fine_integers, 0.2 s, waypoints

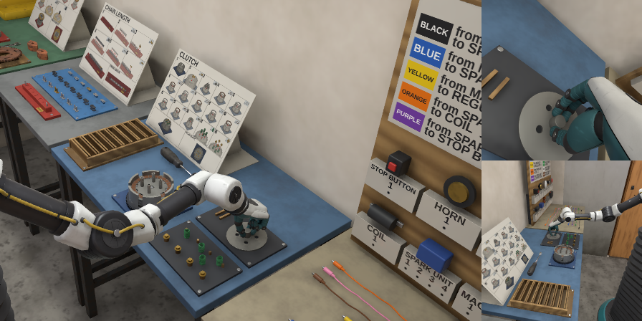R 496 -626 891, 0 0 -100, 83 -56 0, 12, tips 15 33 124, 24 60 125, 7 60 125, -10 40 63, -21 39 57. Base. Camera -544 -845 1852, 80 20 -57, 28 -96 7
49619,-62577,89110,27735,14742,-35,1213,1529,3302,12374,2406,6015,12522,653,6015,12491,-971,4007,6322,-2072,3886,5696,0,0,0

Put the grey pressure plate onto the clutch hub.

49642,-62575,89130,27735,14744,-30,0,1700,4820,11888,2262,5261,12303,539,5202,12090,-969,4006,5973,-1984,3914,5482,-3,-3,0
